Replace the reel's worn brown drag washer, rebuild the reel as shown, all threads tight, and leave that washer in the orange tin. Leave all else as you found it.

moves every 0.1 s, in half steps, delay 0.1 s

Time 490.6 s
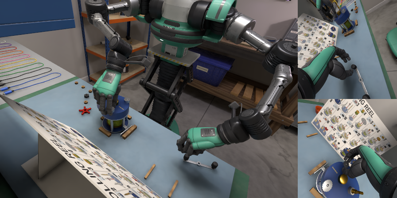C537 R474596354499600498476497403023t515527624i523565626m506564626r490540565l479539558e438536452 L547612327497600501597503478031t515476624i524430626m506430625r490460566l478461559e621540379

R499502498500504500500t500503499i500498499
R500502500498532501500t501508498i500496499m500496498r500500498l500500499
R500502500498560501500t501513496i499495498m500494497r500500497l500500497e528502472
R500502500500576500500i499494498l501500497
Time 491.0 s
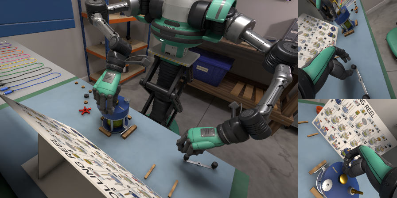C537 R474596354499600498469498405018t514529624i524562625m506562625r491540566l479539559e439536451 L547612327497600501597503478031t515476624i524430626m506430625r490460566l478461559e621540379

R499500498500578500500t504512497i499493498m500494498r500500497
R501500497501578502500r499500497l501501498
R500500500501578502500t507512497l500500498e568504454
R500500500499578503500t509512497i499496499r500500497l500500498
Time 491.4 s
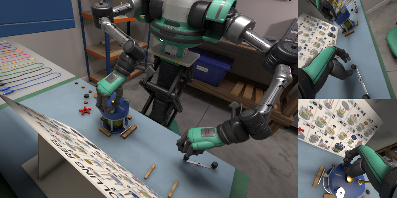C537 R474596354498600499424498435015t510530624i524560625m507561625r490540562l479540556e449538443 L547612327497600501597503478031t515476624i524430626m506430625r490460566l478461559e621540379

R502500499499574503500t510512497l500500498
R502500499501548502500t511513497r500501497l500501498
hold
R500502500500504500500t507512497i498495498r500501498l500501498
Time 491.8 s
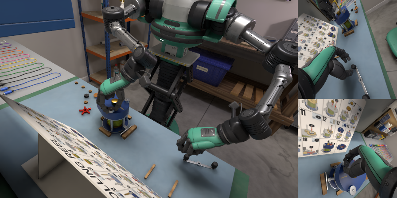C537 R474596353497600500403497477015t513531624i524560625m506562625r490540559l479540553e462539436 L547612327497600501597503478031t515476624i524430626m506430625r490460566l478461559e621540379

hold
Rt506509498i499496499m499495498
Rt502503500i500498500m500498500l500500501
Rt500499500i500501500m500501500r500500501
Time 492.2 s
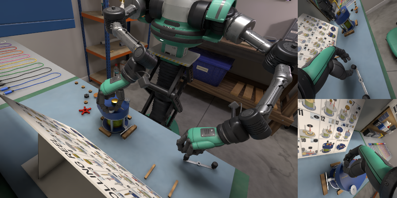C537 R474596353498600500402498478015t513531624i524561625m506562625r490541557l478541552e463539435 L547612327497600501597503478031t515476624i524430626m506430625r490460566l478461559e621540379

Rt500499500
Rt500498500i500502500m500502500
Rt501497500i500503500m500502500
Rt501496500i500503500m500503500
Rt501496500
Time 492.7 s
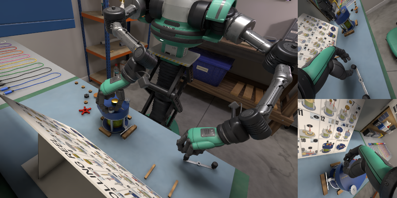C537 R474596353497600500402497479020t513529624i524563625m506564626r490541558l478541553e463539435 L547612327497600501597503478031t515476624i524430626m506430625r490460566l478461559e621540379

Rt501496500
hold
Rt500496501
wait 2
R500484500t501495501i500503500m500503500r500500502l500500502
R500466500t502494501i500504500r500500504l500500503
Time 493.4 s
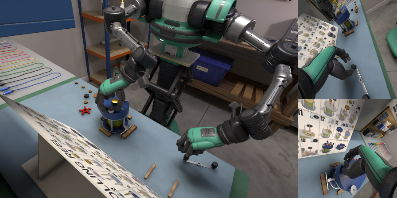C537 R473596353497600500402497479025t513526624i524565625m506566626r490541558l478541553e463539435 L547612327497600501597503478031t515476624i524430626m506430625r490460566l478461559e621540379

R500444500t502499500r500499503l501498505
R501434502t501502500e490466497
R499436503500498500500t500503500r499500502l500500502e489464500
R499446503500494500500r500500502l500500502
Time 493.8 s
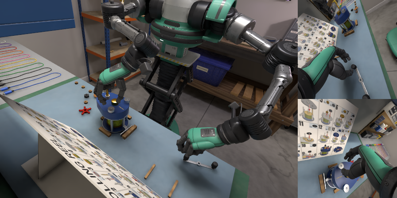C537 R474584353497600500402497478031t515523624i524569625m506569626r491540562l479539558e461534435 L547612327497600501597503478031t515476624i524430626m506430625r490460566l478461559e621540379

R498462505500488500500r500500502
R497480510500482500500r500500502
R498484512500478500500r500500502
R498484512500476500500r500500502
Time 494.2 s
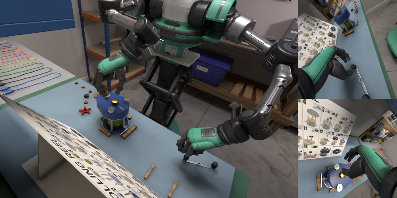C537 R473578355497600499405497468030t515524624i524569625m506569626r490540564l479539559e457530437 L547612327497600501597503478031t515476624i524430626m506430625r490460566l478461559e621540379

R498488512500480500500
R498492507500486500500
R500496504502492499500
hold
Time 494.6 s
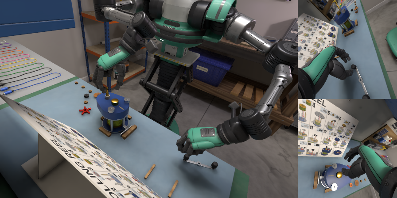C537 R473575357497600499410497456030t515524624i524569625m506569626r490540566l479539559e451529440 L547612327497600501597503478031t515476624i524430626m506430625r490460566l478461559e621540379

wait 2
Rt500499500i499502500m500499499
Rt500492501i498511502m499491494
Rt499479502i496524502m499478477
Rt500470500i496530499m500478462
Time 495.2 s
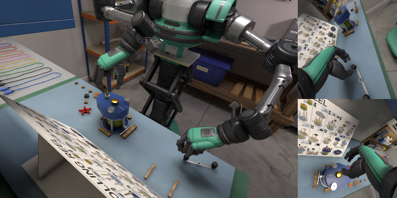C537 R473575357497600499410497456032t515522625i523573626m506566623r490540566l479539559e451529441 L547612327497600501597503478031t515476624i524430626m506430625r490460566l478461559e621540379

Rt500473497i494524496m502487463
Ri495512497m501498477
Rm500498491
Rm500499494
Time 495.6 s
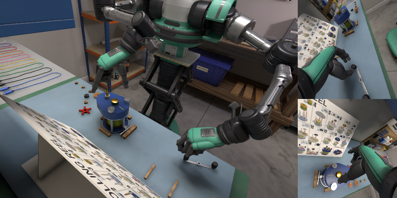C537 R473575357497600500410497456067t515492624i518604625m506544583r490540566l479539559e451529441 L547612327497600501597503478031t515476624i524430626m506430625r490460566l478461559e621540379

hold
R498500501t500506501i499494501
R496500510498498501500t500512502i499487502
R491500525497496499500t501514500i500483496
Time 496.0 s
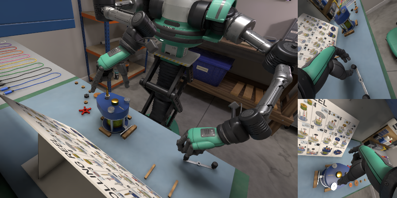C537 R473575357497600500410497456071t515489623i516605624m506544575r490540566l479539559e451529441 L547612327497600501597503478031t515476624i524430626m506430625r490460566l478461559e621540379

R484500541499492498500t500513494i500487492
R478498554499490498500t500511489i500489485e448498542
R474498564499490498500t501511484i501489487e441496553
R472498571499488498500t501510488i502489492
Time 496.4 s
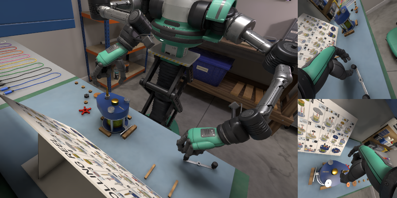C537 R470575365498600498413497451040t515508619i515583616m506544574r490540566l479539559e442530447 L547612327497600501597503478031t515476624i524430626m506430625r490460566l478461559e621540379

R473500573501486497500t501512493i501492497
R473502573501486497500t500504498i500499499m500500499
R472508571499486498500t500500499i500499500m500500501
R472516569499486498500t500502499i500498500m500500501
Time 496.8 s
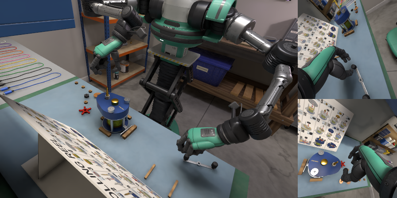C537 R465575378500600497417498444022t516520607i517572608m506544574r490540566l479539559e430530462 L547612327497600501597503478031t515476624i524430626m506430625r490460566l478461559e621540379

R474530564501486497500e464506577
R477544556500484496500t500499500m500500499e473510573
R483558543499484496500t500502500i500496499m500500498r500500499l500500499e481518566
R487568533499484498500t501500500i500499500m500500499r499500500l501500500e488522552
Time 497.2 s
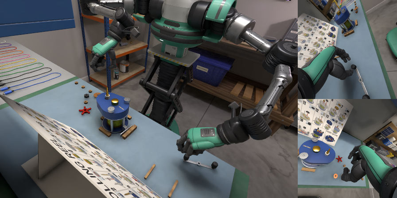C537 R459582394502600496425499434020t516522606i517570608m506544575r490540566l479539559e422532478 L547612327497600501597503478031t515476624i524430626m506430625r490460566l478461559e621540379

R492574523499486498500t501502500i500501500e494524539
R495576515499488498500t500501500m500500501r500500501l500500501e497526529
R496576510497488499500e499526524
R494578511497486499500e501526523
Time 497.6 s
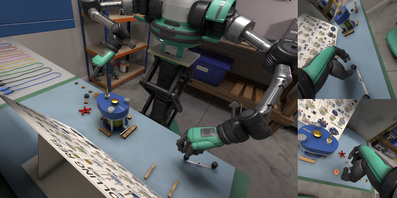C537 R457597399504600496432500427019t517523606i517570608m506543574r490540566l479539560e420537487 L547612327497600501597503478031t515476624i524430626m506430625r490460566l478461559e621540379

R494576511499486496500e504524520
R494574513499488496500e503522518
R496568512497490499500
R497558510497490499500
